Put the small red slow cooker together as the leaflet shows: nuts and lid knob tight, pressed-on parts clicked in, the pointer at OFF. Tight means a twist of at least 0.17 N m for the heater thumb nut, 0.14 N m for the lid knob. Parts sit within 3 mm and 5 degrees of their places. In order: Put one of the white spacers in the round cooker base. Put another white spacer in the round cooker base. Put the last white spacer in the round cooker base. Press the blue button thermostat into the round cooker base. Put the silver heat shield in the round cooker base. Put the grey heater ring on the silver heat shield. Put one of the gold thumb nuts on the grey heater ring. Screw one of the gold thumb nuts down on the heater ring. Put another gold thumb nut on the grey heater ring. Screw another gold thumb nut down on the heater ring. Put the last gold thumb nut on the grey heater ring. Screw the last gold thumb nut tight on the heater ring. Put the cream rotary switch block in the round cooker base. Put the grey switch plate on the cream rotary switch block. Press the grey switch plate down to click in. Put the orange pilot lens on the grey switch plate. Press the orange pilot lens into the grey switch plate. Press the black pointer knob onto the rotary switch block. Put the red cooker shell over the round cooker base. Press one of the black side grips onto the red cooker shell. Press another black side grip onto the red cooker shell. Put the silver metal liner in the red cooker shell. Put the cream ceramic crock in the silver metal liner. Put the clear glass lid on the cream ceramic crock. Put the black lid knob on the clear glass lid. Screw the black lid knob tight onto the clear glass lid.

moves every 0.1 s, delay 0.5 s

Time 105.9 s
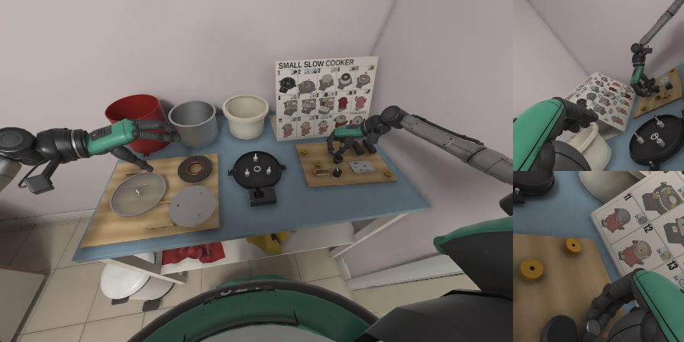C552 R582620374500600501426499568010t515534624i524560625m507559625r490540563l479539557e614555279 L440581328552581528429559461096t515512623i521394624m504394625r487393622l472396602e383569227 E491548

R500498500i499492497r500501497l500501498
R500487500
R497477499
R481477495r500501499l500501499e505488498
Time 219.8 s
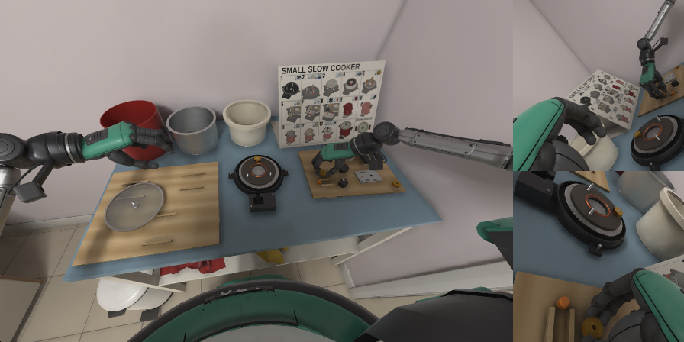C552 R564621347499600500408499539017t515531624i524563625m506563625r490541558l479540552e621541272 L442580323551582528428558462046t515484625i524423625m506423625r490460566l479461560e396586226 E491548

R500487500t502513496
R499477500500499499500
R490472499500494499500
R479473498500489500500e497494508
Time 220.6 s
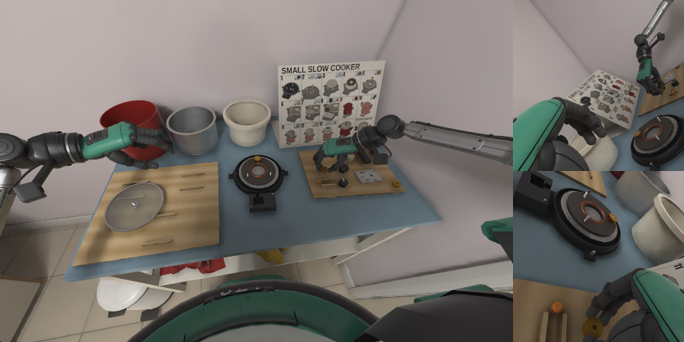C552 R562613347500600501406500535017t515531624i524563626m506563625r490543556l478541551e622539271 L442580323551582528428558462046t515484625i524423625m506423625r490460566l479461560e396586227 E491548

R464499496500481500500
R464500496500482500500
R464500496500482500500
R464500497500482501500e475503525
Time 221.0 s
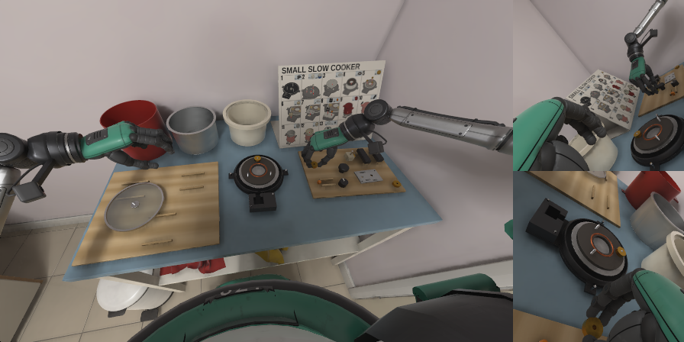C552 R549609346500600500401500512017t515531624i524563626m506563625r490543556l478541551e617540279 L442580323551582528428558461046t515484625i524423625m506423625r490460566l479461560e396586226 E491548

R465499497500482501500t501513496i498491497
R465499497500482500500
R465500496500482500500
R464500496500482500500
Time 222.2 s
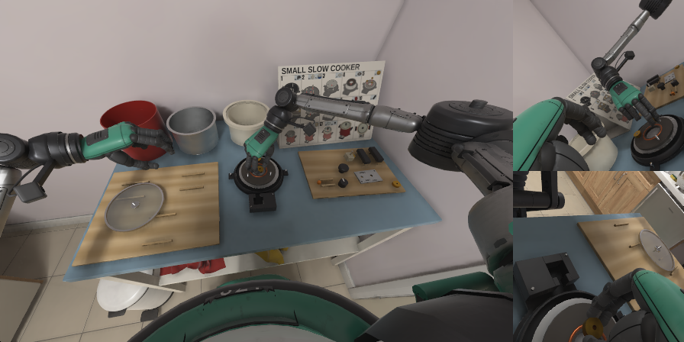C552 R502609342500600500425500434017t515531624i524563626m506563625r490543556l478541551e580547308 L442580323551582528428558461046t515484625i524423625m506423625r490460566l479461560e396586226 E491548

R501499500500500500500
hold
hold
R502504500498500500500
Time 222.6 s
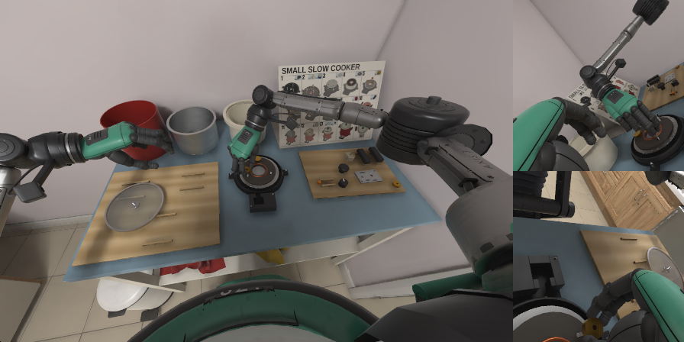C552 R494609341500600500435500424017t515531624i524563626m506563625r490543556l478541551e570548311 L442580323551582528428558461046t515484625i524423625m506423625r490460566l479461560e396586226 E491548

R504508501496500500500
R503506501
hold
hold
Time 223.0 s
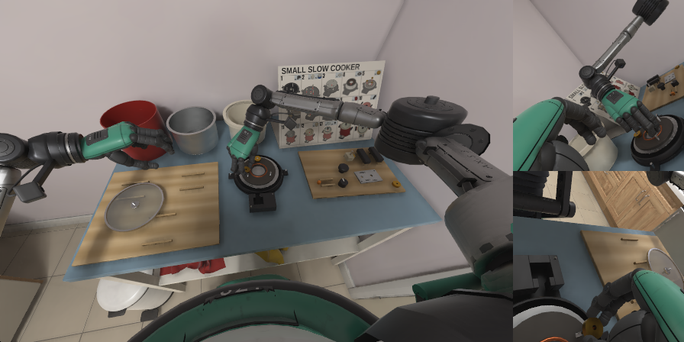C552 R494609341500600500435500424017t515531624i524563626m506563625r490543556l478541551e570547311 L442580323551582528428558462046t515484625i524423625m506423625r490460566l479461560e396586226 E491548

R500500499
R500502500500499499500
R501505500
R501506500
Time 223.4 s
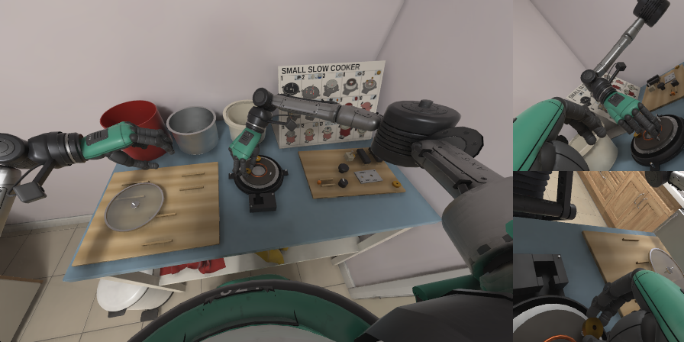C552 R495611341500600496435498424017t515531624i524563626m506563625r490543556l478541551e569549311 L442580323551582528428558461046t515484625i524423625m506423625r490460566l479461560e396586226 E491548

R501505500
R500505500
R500505500
R500503500
hold
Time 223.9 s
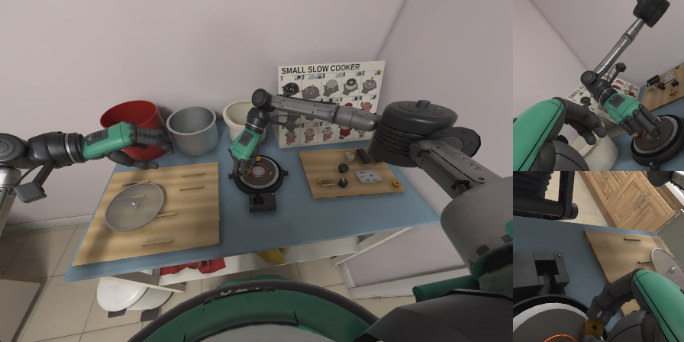C552 R495613341501600496435498424017t515531624i524563626m506563625r490543556l478541551e568550311 L442580323551582528428558462046t515484625i524423625m506423625r490460566l479461560e396586226 E491548

hold
R500500500502502500500t501513496i498491497m501495499
R500500500504508501500t501514496i498490497e515495498
R501500500504527501500
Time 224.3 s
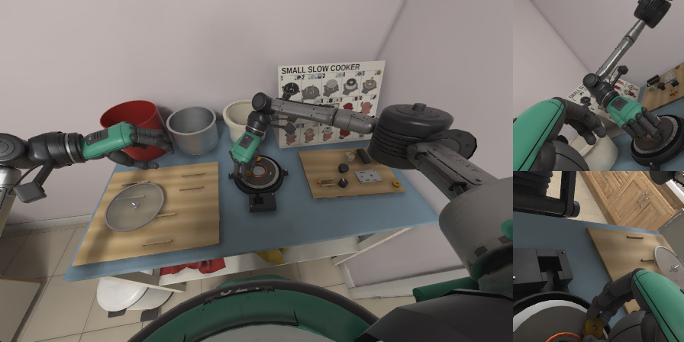C552 R495615341501600496435498424017t515531624i524562625m506563625r490543556l478541551e567551310 L442580323551582528428558462046t515484625i524423625m506423625r490460566l479461560e396586226 E491548

R501500500502545500500m500495498
R502501500500551500500e543492486
R502501500500550501500e535482489
R502501500500544501500
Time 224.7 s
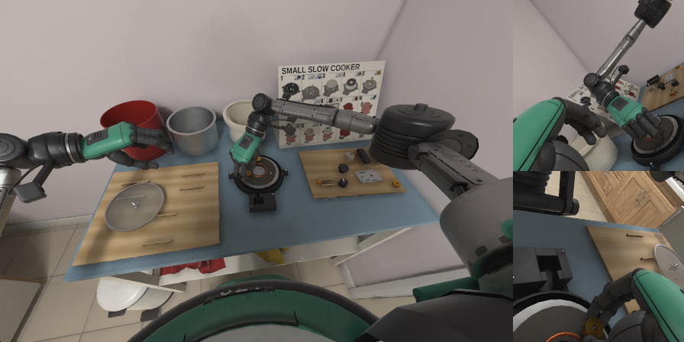C552 R495615341501600499432500427017t514531624i523562625m507563625r490543556l478541551e570550310 L442580323551582528428558462046t515484625i524423625m506423625r490460566l479461560e396586226 E491548

R502501500500537500500
R502501500500533500500e507480499
R502502499501532500500
R502501499500533499500t504513496m500493497
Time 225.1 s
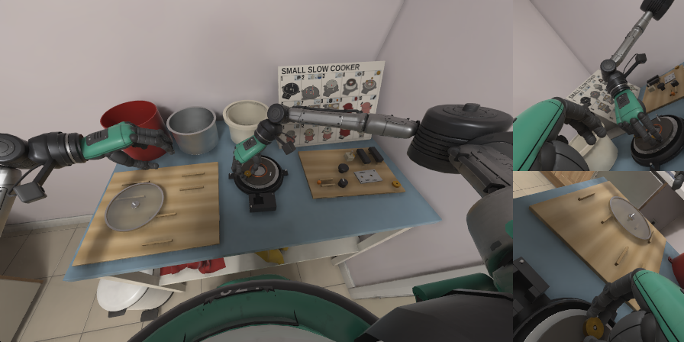C552 R496615341501600500401501488017t513531624i523562626m507564625r490543556l478541551e587545305 L442580323551581528428558462046t515484625i524423625m506423625r490460566l479461560e396586227 E491548

R502501499500534499500
R501502499500535500500
R501501499501543500500e489514504
R501501499501551499500
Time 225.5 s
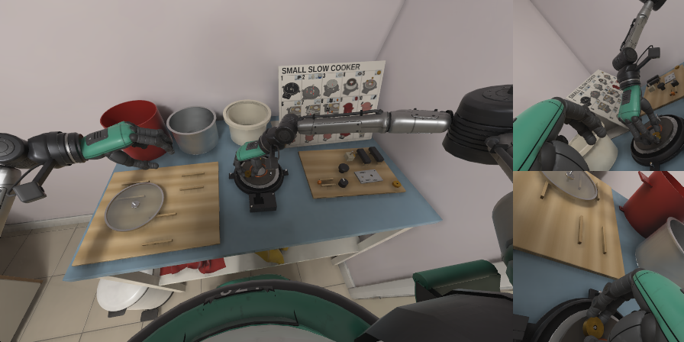C552 R496615341500600500408500538017t513531624i523562626m507564625r490543556l478541551e592538304 L442580323551581528428558461046t515484625i524423625m506423625r490460566l479461560e396586226 E491548

R501501499501556499500
R500501499500557499500e459519513
R500500499500556499500
R500500499500556499500e451519508
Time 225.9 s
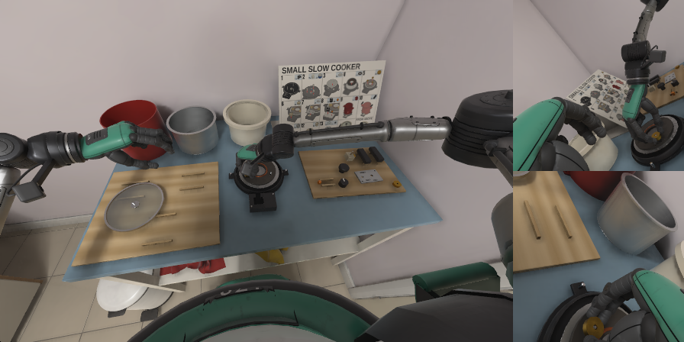C552 R496615341499600500441500581017t514532624i523563626m507564625r490543556l478541551e591542304 L442580323551582528428558462046t515484625i524423625m506423625r490460566l479461560e396586226 E491548

R500500499500557499500e450517505
R499500498499557499500t502514496m499495498e450504505
R499500498499556499500e452489505
R499500499499553498500e458481504
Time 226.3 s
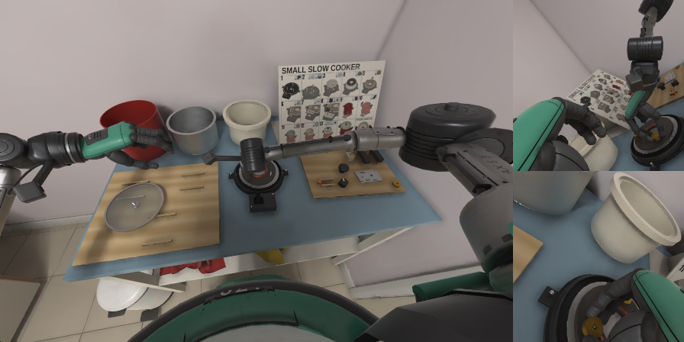C552 R496615341499600500519500598017t515531624i523563626m507563624r490543556l478541551e575550309 L442580323551582528428558461046t515484625i524423625m506423625r490460566l479461560e396586226 E491548

R499499498500534499500
R500499498500513499500e490495501
hold
hold
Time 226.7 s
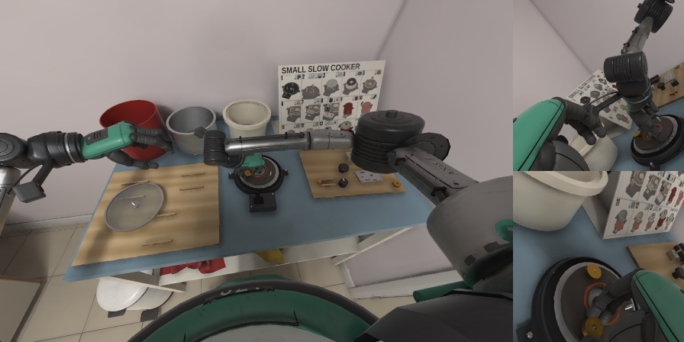C552 R495615341499600501586501551017t516531624i523563626m506563624r490543556l478541551e555552311 L442580323551582528428558461046t515484625i524423625m506423625r490460566l479461560e396586226 E491548

R499499500t500511497i499491497m500496499
R498499501t500504499i499497499m500499500
R498499500500498501500t500499500i500501500m500501500
R499499500500493501500i500501500
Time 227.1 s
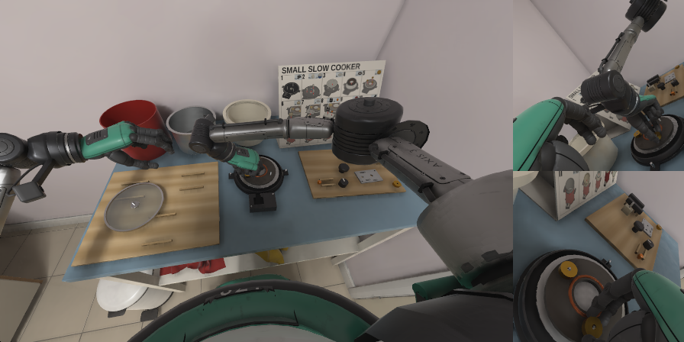C552 R495615340500600501598500522017t516531624i523563626m506563624r490543556l478541551e548548311 L442580323551582528428558461046t515484625i524423625m506423625r490460566l479461560e396586226 E491548

R499500500500474500500t500498500i500501500m500501499
R500500500500455500500t500497500i500501500m500502500
R501499500500446500500t500496500i499503500m500503500e534479504
R501499500500444500500
